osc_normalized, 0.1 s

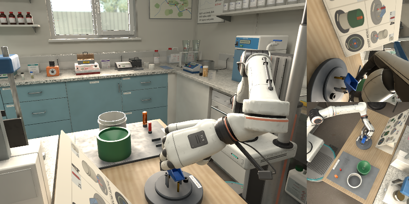R 632 340 99, -1 -69 -72, 100 -4 2, 14, tips 21 40 177, 22 85 178, 9 65 89, -15 61 80, -32 60 72. Camera 866 819 469, -33 -89 -32, -94 35 -1

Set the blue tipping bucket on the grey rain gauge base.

[0.003, -0.001, -0.015, 0.000, 0.000, 0.000, 1.00, 0.000, 0.000, 0.000, 0.000, 0.000, 0.000, 0.000, 0.000, 0.000, 0.000, 0.000, 0.000, 0.000, 0.000, 0.000]
